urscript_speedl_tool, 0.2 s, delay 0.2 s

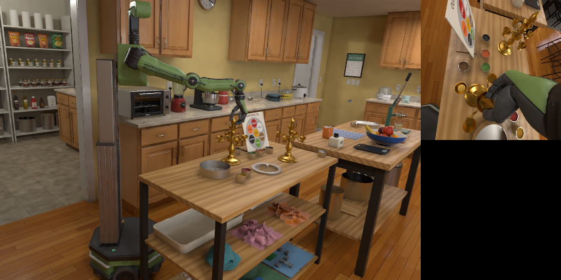R 167 371 1858, -51 85 -14, 83 53 19, 27, tips 15 24 124, 24 65 126, 6 67 127, -10 43 56. Base. Camera 640, 1 26 97, 100 -5 0

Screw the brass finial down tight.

speedl(in_tool([-0.005, 0.002, 0.004, 0.02, 0.83, 1.16]), a=5)
rq_move(222)
set_thumb([-0.002, -0.007, 0.001])
set_index([0.001, -0.008, 0.002])
set_middle([0.000, 0.000, 0.000])
set_ring([0.000, 0.000, 0.000])
set_base([0.000, 0.000, 0.00])
